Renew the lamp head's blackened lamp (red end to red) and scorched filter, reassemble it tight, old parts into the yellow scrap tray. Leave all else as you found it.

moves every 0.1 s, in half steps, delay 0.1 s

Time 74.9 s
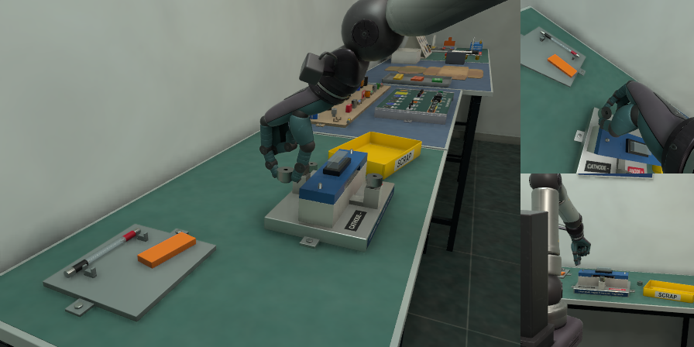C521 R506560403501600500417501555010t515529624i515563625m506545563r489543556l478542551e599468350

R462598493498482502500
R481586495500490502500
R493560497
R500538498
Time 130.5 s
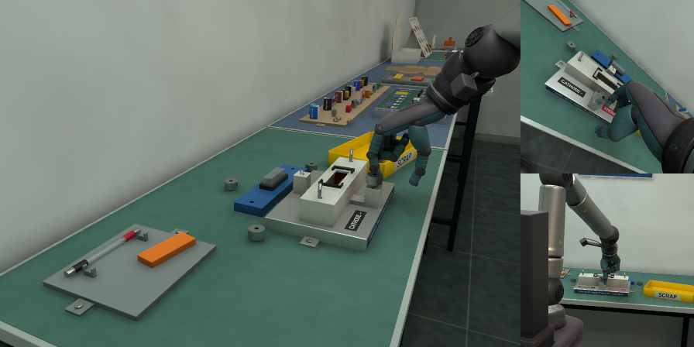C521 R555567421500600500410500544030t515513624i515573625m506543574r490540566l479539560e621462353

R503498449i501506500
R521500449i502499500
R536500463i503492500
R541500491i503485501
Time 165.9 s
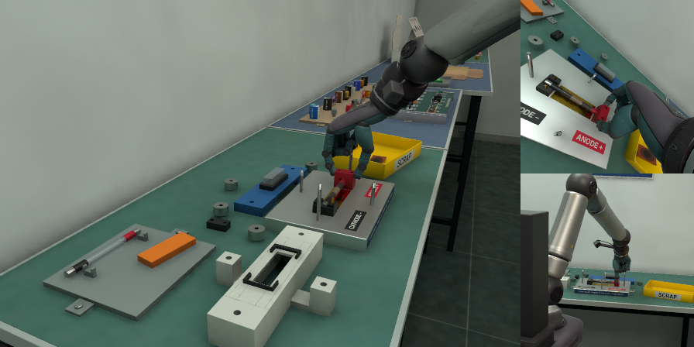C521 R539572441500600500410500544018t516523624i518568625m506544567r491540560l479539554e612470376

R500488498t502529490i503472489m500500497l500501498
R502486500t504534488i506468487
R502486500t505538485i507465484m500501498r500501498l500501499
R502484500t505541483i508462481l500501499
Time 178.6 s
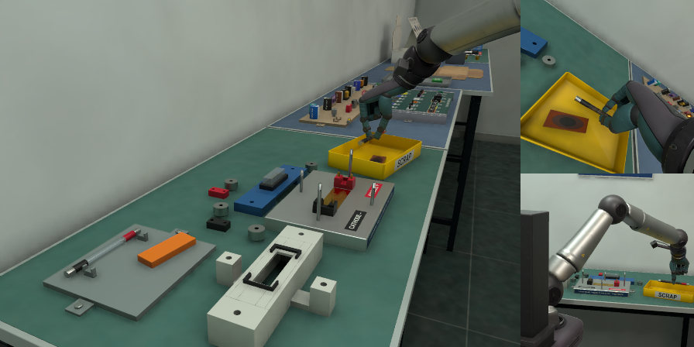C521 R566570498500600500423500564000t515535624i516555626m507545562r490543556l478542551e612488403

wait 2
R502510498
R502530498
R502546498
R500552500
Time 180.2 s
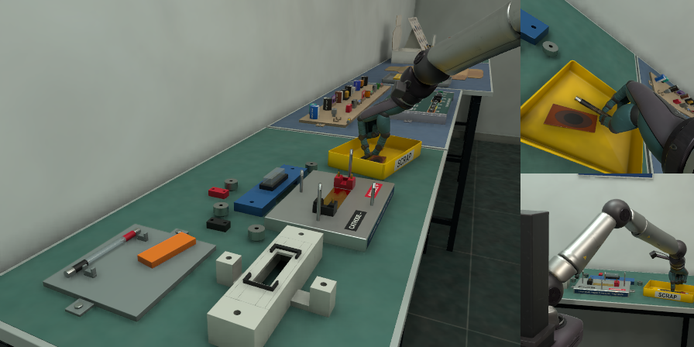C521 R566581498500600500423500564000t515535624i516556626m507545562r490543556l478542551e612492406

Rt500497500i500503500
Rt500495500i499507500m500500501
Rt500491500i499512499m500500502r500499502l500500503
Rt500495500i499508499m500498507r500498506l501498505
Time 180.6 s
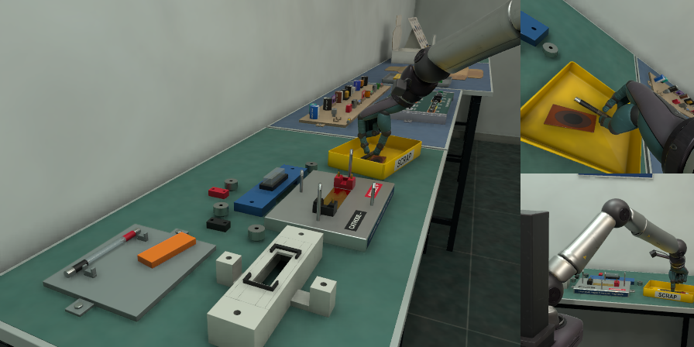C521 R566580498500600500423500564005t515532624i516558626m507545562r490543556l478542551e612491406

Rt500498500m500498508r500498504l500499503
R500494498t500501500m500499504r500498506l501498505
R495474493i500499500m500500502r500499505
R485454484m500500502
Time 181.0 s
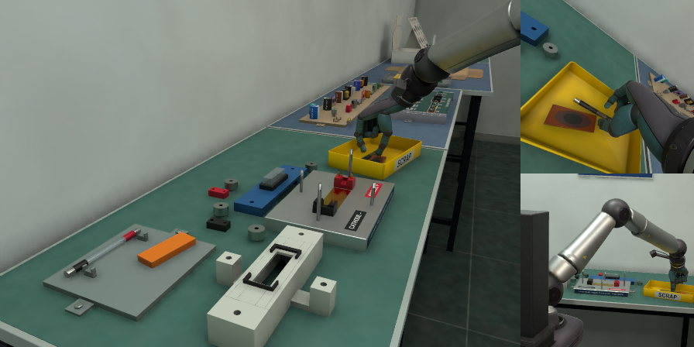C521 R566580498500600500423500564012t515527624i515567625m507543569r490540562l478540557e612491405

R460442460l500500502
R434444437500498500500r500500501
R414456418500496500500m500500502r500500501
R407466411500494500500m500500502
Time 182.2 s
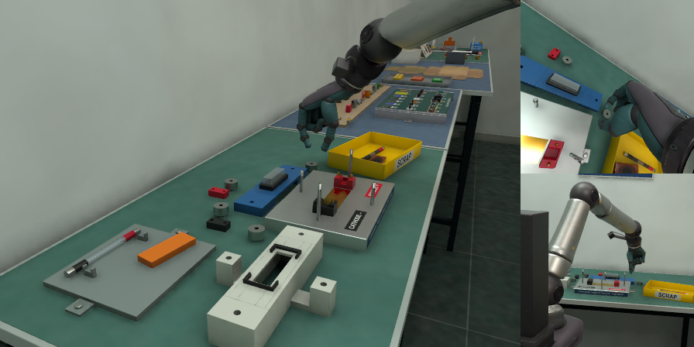C521 R523566459500600500419500559012t515528624i515566625m506544574r490540566l478539560e594479379

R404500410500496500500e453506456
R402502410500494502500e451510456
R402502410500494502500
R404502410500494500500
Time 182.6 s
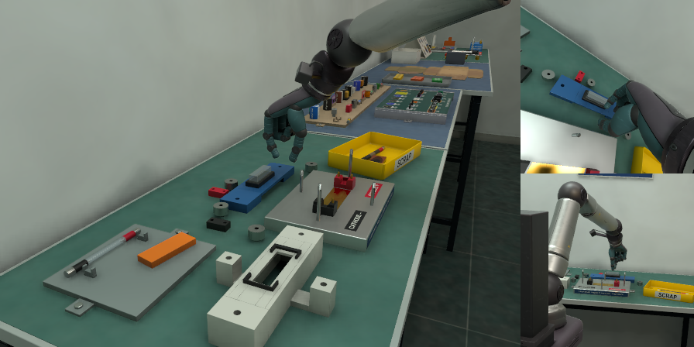C521 R506566444500600500417500556012t515528624i515566625m506544574r490540566l478539560e586480371

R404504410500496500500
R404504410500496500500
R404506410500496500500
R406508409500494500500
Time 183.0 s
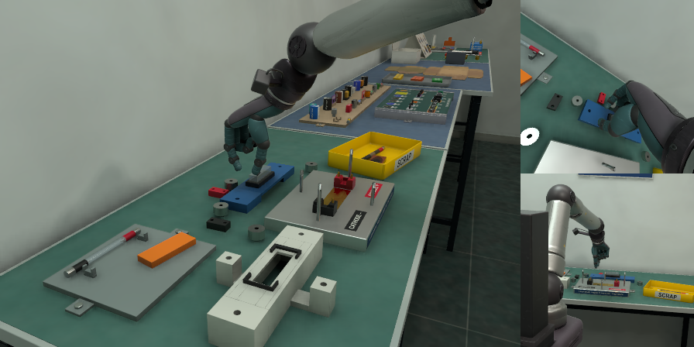C521 R488567428500600500416500554012t515528624i515566625m506544574r490540566l478539560e577484363

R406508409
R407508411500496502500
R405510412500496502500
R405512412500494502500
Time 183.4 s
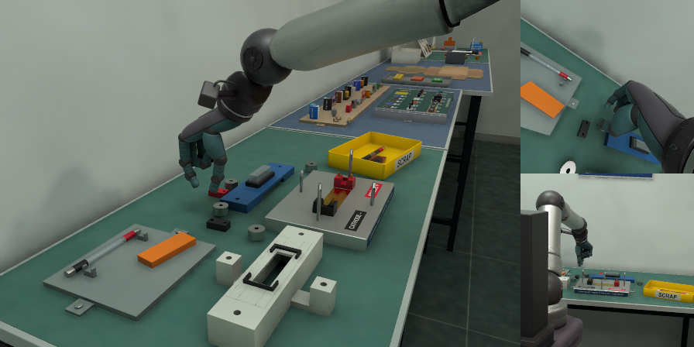C521 R471569412500600500414500551012t515528624i515566625m506544574r490540566l478539560e568491356

R405514412
R407514411500494500500
R412518416
R421520425500496500500
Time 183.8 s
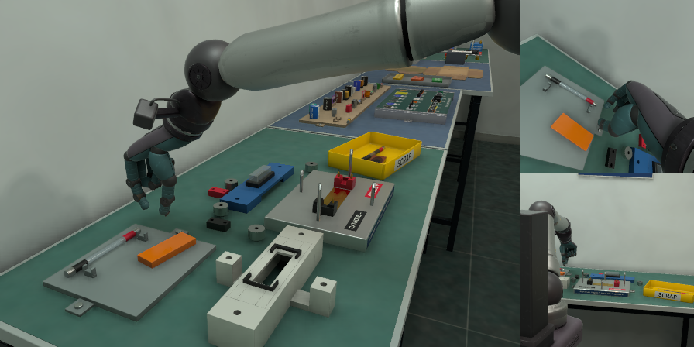C521 R454571397501600500413500548012t515528624i515566625m506544574r490540566l478539560e558503351

R443520443
R463516462500498502500
R485510482
hold
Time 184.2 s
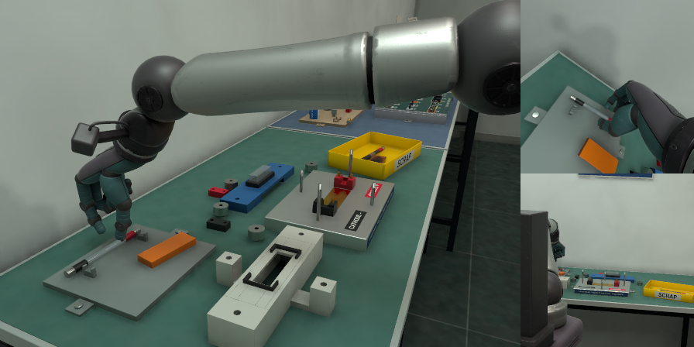C521 R444575387501600500412500547012t515528624i515566625m506544574r490540566l478539560e553512350

R502500500
hold
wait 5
R504496501
R505496503
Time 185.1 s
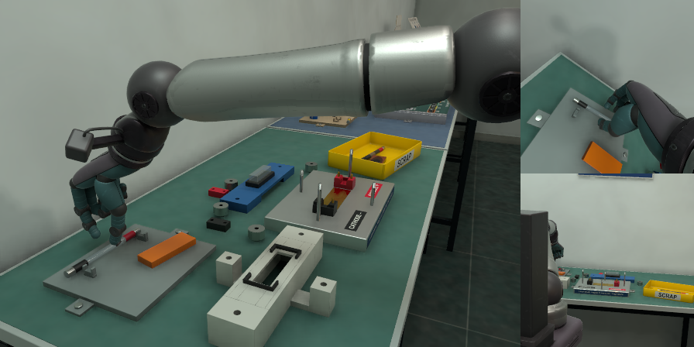C521 R443575387500600500412500547012t515528624i515566625m506544574r490540566l478539560e553512349

hold
hold
hold
R502510500
R502520500
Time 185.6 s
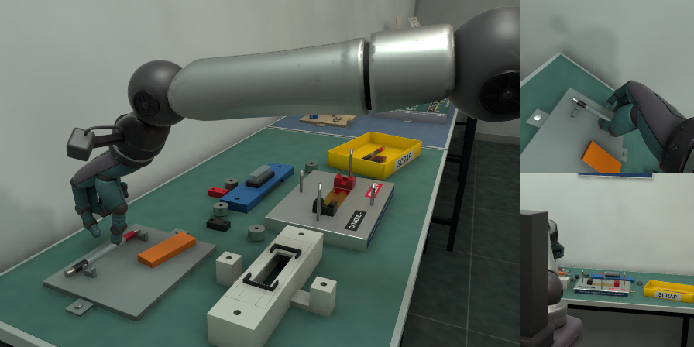C521 R443575387500600500412500547012t515528624i515566625m506544574r490540566l478539560e553512350

R502526500
R502522500
R502512500
R502504500
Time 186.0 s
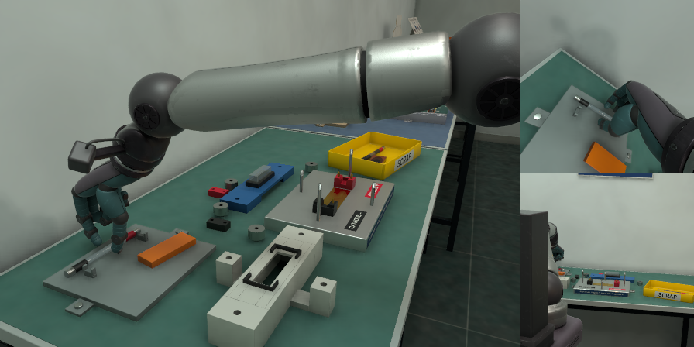C521 R443580387500600500412500547012t515528624i515566625m506544574r490540566l478539560e552513350

hold
hold
Rt500505500i500496500
R502500500
Rt500505500i500496500
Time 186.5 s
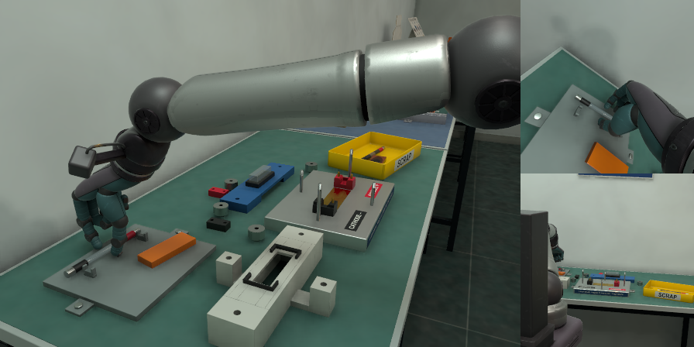C521 R443580387500600500412500547008t515531624i515564625m506544574r490540566l478539560e552514350

Rt500504500i500496500
Rt500504500i500496500
Rt500505500i500496500
Rt500505500i501495500
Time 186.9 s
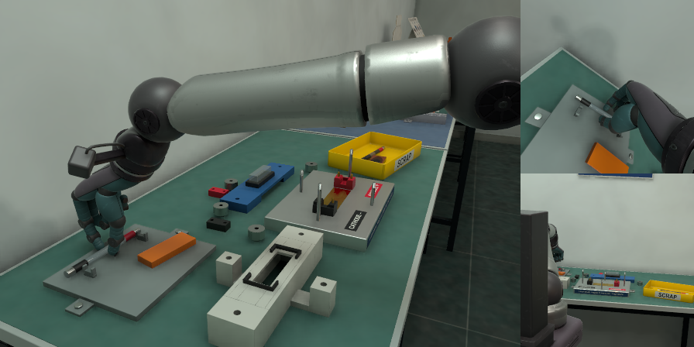C521 R443580387500600500412500547003t515534625i516560625m506544574r490540566l478539560e552514350

Rt500505500i501495500
Ri500498500
Rt500505498i500496498m500500499
R504502501t501508497i501493497m501500497r500500497l501500497
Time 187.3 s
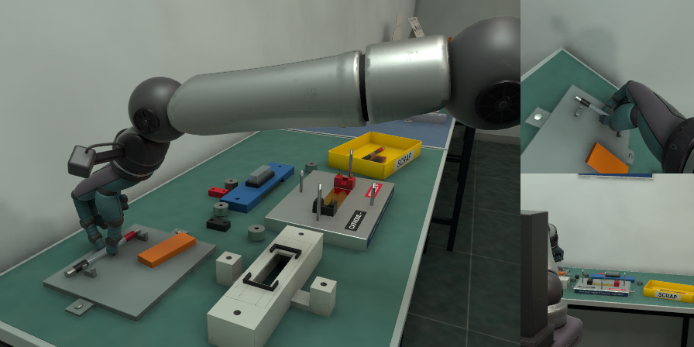C521 R443580387500600500412500547000t515536625i516557626m506544574r490540566l478539560e552514350

hold
Rt501509497i501493498m500500497
R504498501m500500497r500500497l500500498
R507482503t500508498m500500497l500500498
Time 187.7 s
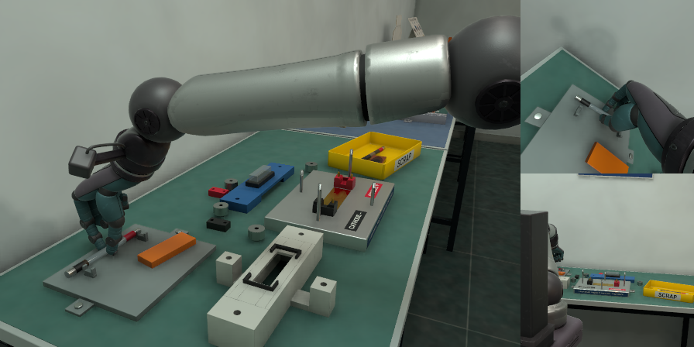C521 R443580387500600500412500547000t515537624i516557625m506544571r490540563l479539557e552514350

R516464507
R542446519m500500497r500501498l500501498
R573442532
R597444543e562398497
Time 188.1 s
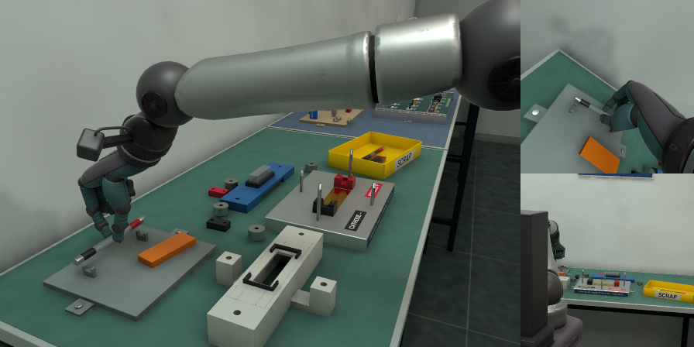C521 R449573390500600500412500547000t515538625i516557625m507544567r490541560l479540554e557505349

R610452549t501507498m500500498r499501499l500501499e569402502
R615458552500498500500e573410509
R617462552e576418515
R617464552
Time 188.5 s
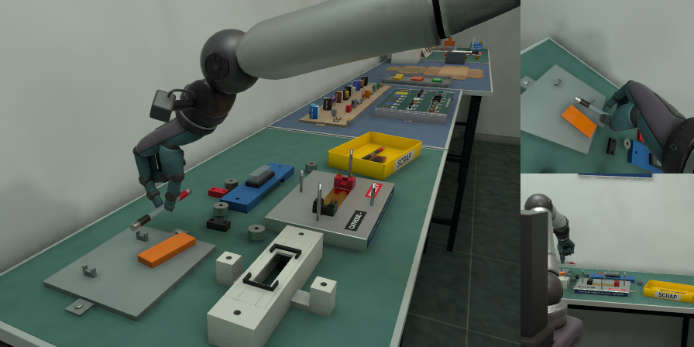C521 R468566398499600500411499546000t515538625i516557625m507544566r490542559l478541553e570487350

R617468552
R617470552500498498500
R617472554
R617474554
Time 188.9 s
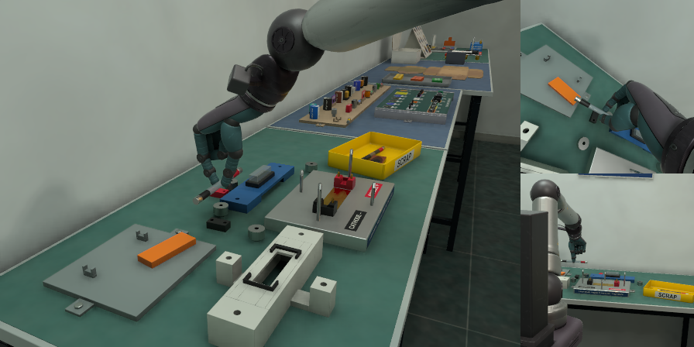C521 R486561406500600500411500546000t515538625i516557625m507544566r490542559l478541553e581478353

R617478554
R617480554
R619484554498498500500
R619490554
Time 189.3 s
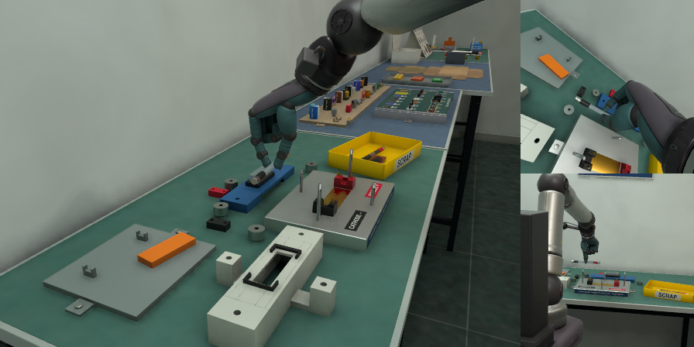C521 R506557416500600500411500546000t515538625i516557625m507544566r490542559l478541553e595470356

R617496554
R610510549
R597526543
R566550529
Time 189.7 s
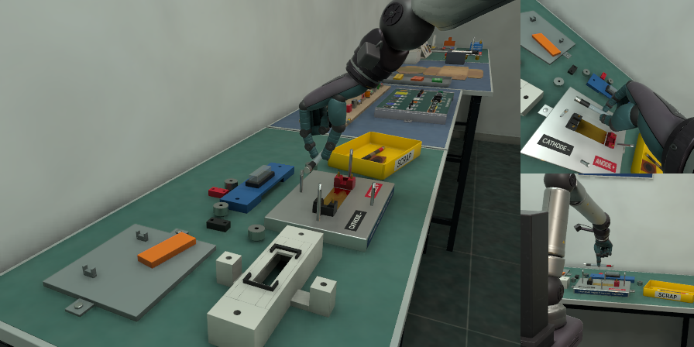C521 R528558425500600500411500545000t515538625i516557625m507544566r490542559l478541553e609466360

R535564516
R513564506
R504548501
R502526500
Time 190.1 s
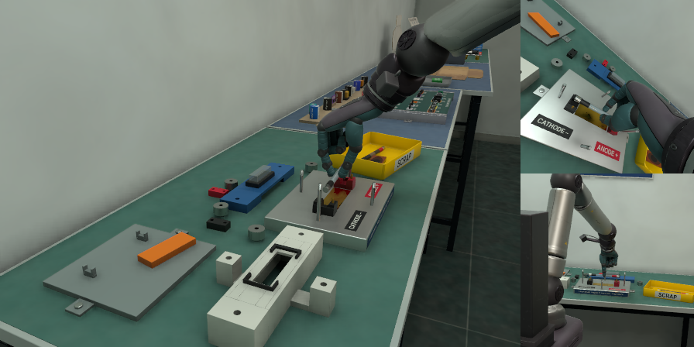C521 R533569428500600499411500545000t515538625i516557625m507544566r490542559l478541553e609467365

hold
hold
R502500498
hold
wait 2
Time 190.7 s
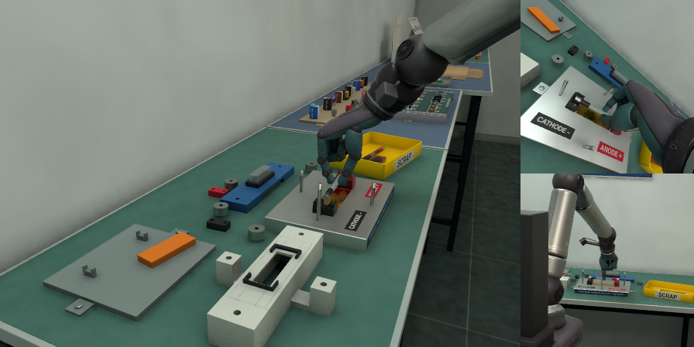C521 R533570427500600500411500545000t515538625i516557625m507544566r490542559l478541553e608468366

hold
Rt502507498
hold
hold
hold
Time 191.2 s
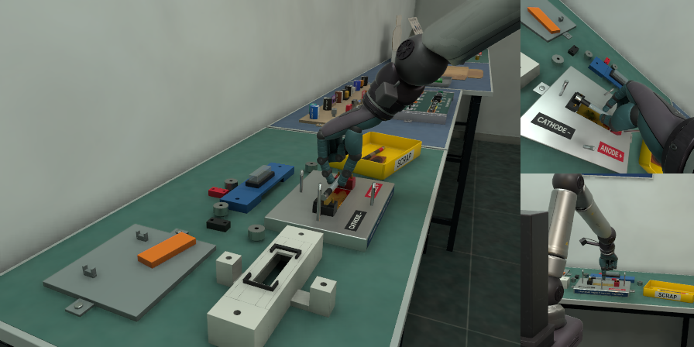C521 R533570427500600500411500545000t516538625i516557625m507544566r490542559l478541553e608468366

R502502498500502500500
R500506498500504500500
R500512498
R502518500
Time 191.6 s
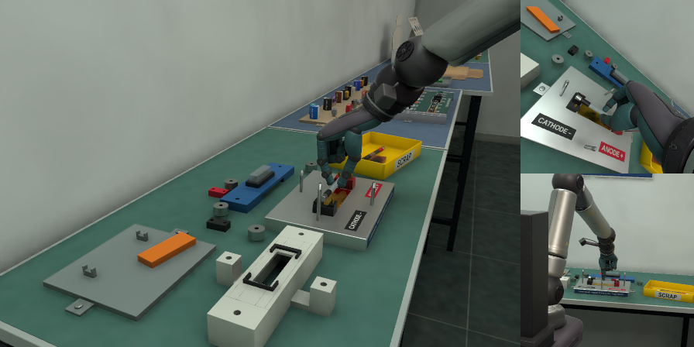C521 R532571427500600500411500546000t516538625i516557625m507544566r490542559l478541553e608468366

R502518500
R502516500
R502510498
hold
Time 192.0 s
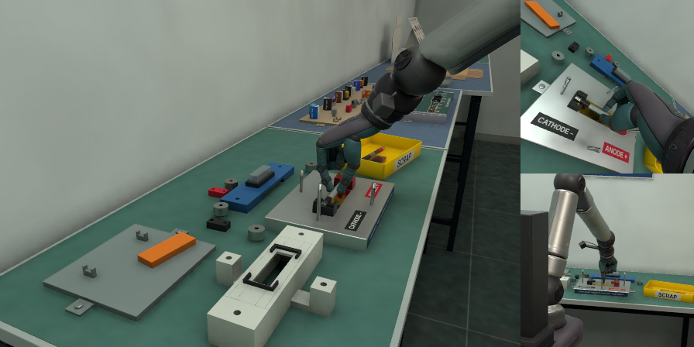C521 R532574427500600500411500546000t515537625i516557625m507544566r490542559l478541553e607468367

R502502500
R503502504
hold
R502502500
hold
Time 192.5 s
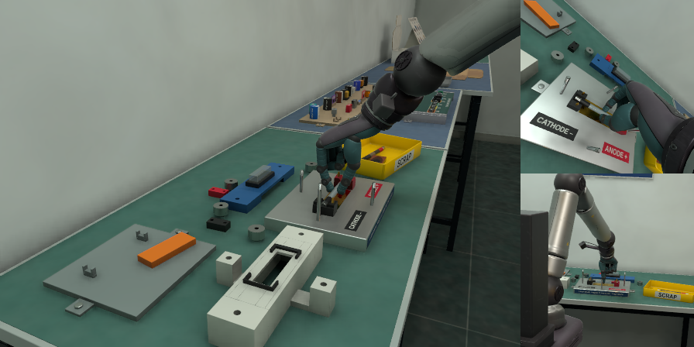C521 R533574428500600500411500546000t515537625i516556625m507544566r490542559l478541553e607469368

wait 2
Rt501506498i501495498
R502500500t500502499i500498499
R502498500t500499500i500501500
Rt500497500i499503500
Rt500495500i499505500
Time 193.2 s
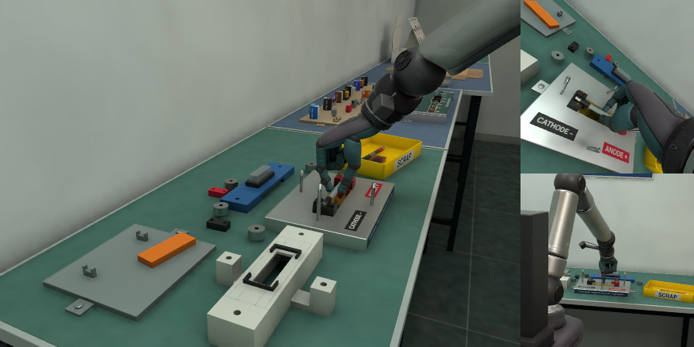C521 R532574427500600500411500546001t515535625i516558625m507544566r490542559l478541553e607469367

Rt500490500i499510500m500500502r500499503l500500502
Rt500493500i499507500r500499505
Rt500496500m500498505l501498503
R502494500t500496500i500504500m500498505r500499504l501498503
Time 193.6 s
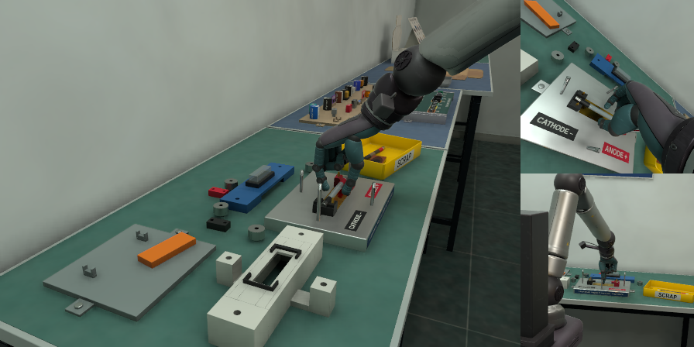C521 R532574427500600500411500546012t515527625i515566625m507544567r490541562l478541555e607469367

R502472500t500485500i500515500r500500502
R502446500500502500500t500473500i500527500r500500502l500499502
R496426503500508500500t500472500i500528500m500500502l500500502
R489424508500518500500m500501503e493490450
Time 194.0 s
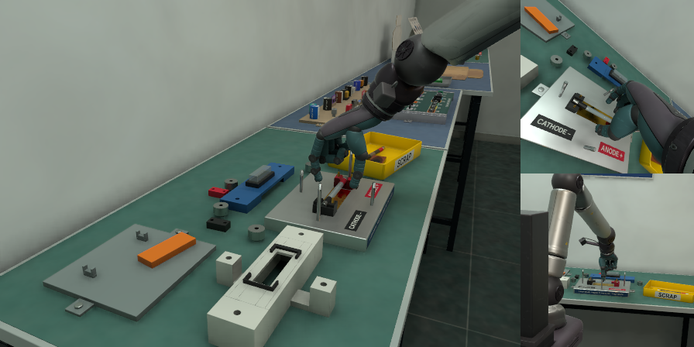C521 R532567427500600500412500548047t515504625i515591626m507542572r490540566l478539558e608467363

R469444522500542500500
R451468533500568500500
R437490544500586498500
R430498549502594500500
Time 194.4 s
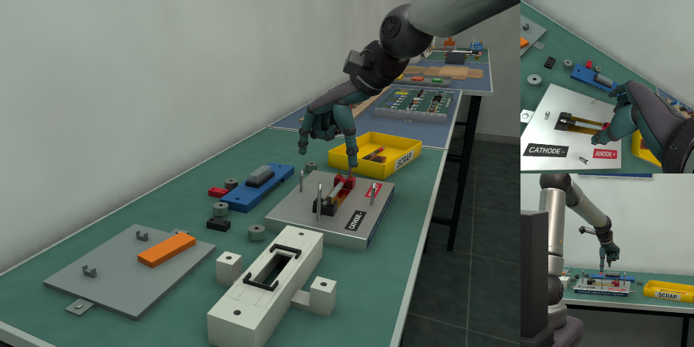C521 R525560433500600498433501574060t515495625i515598625m507543575r490540566l478539559e597469354

R428504552504596499500
R428510550504596499500
R430516549502596500500
R430522549502596500500
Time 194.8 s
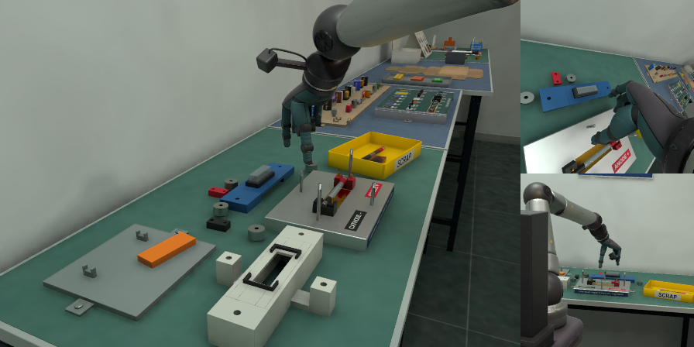C521 R512561442500600499485501599060t515495625i515598625m507543575r490540566l478539559e570487346

R436530548502592502500
R441536543502584502500
R455536533500564502500
R471532521500544500500
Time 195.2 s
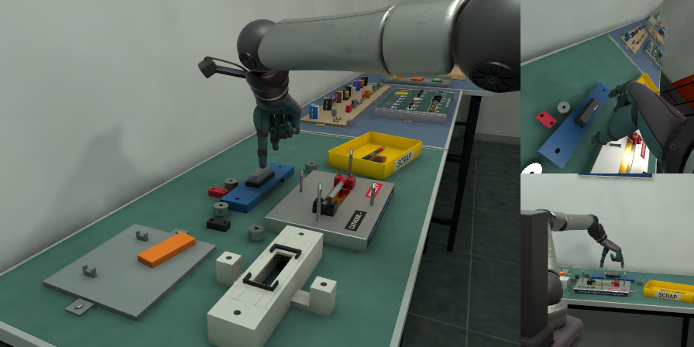C521 R502566449500600500531500595060t515495625i515598625m507543575r490540566l478539559e557506353

R488522510
R496510503500510500500
hold
hold
